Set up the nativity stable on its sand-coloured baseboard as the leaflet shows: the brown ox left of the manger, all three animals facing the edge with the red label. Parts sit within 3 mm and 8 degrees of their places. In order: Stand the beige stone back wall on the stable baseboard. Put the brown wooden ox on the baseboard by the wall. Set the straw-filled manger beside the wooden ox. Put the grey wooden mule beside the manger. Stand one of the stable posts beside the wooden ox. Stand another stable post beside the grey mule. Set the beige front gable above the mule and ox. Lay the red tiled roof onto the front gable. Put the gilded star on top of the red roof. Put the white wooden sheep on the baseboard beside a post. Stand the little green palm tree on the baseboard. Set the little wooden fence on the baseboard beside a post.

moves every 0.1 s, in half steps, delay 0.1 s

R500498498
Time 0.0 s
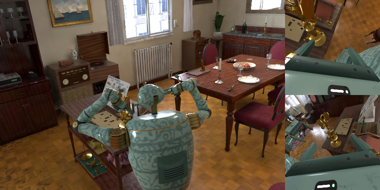C523 R521667659411535530537514592110e601711656 L457684631538578549573507432110e382688594

L500500498 B499497499
B498491497
R504500500 B496482493
B494474490
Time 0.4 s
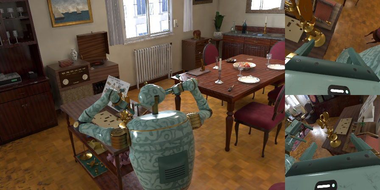C523 R526667659412535531538514591110e607711656 L462684632539578549573507432110e387688595

B492466487
B491459485
L504498500 B490454483
B488450481
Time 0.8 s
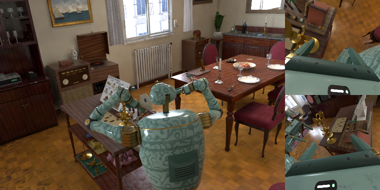C523 R549667661413535535542514590110e629711654 L484684636541578547570507428110e407688603

B487448481
B488448481
B488449481
B488451482
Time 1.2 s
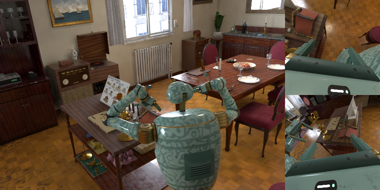C523 R576667660415535540547514587110e652711650 L510684639543578545566507425110e427688609

B490456483
B491462486
B493469489
B495477491
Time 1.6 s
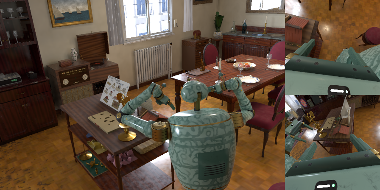C523 R601667659417535544551514585110e677711644 L533684641545579543562507422110e451688615

B497485494
hold
B503494495
B508487487
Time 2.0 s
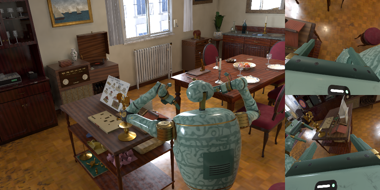C523 R608667659418535545552514584110e686711642 L540684642546579542561507421110e459688617

B513480479
B516474473
B518471470
B519471470
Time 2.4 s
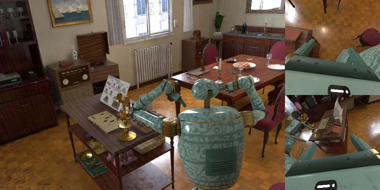C523 R624667664421535551558514580110e699711642 L555684652549578539555507417110e471688631

B517473472
B514478477
B510485484
B505492492
